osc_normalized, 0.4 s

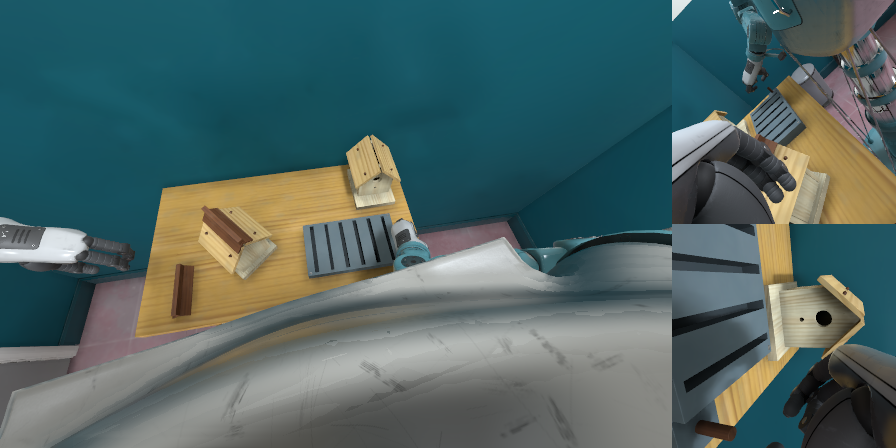R 256 -283 82, 3 -64 -77, 100 4 0, 16, tips 17 25 106, 17 67 108, 6 44 74. L 327 338 239, 0 0 -100, 10 99 0, 38, tips 15 -20 124, 21 -73 125, 4 -73 125. Base. Camera 95 -18 651, 42 -13 -90, -29 -96 0

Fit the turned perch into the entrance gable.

[-0.058, -0.018, -0.198, 0.003, 0.011, -0.014, 0.77, -0.001, 0.010, -0.001, 0.001, -0.011, -0.001, 0.000, 0.000, 0.000, 0.000, 0.000, 0.000, 0.000, 0.000, 0.000, 0.21, 0.000, 0.000, 0.000, 0.000, 0.000, 0.000, 0.000, 0.000, 0.000, 0.000, 0.000, 0.000]
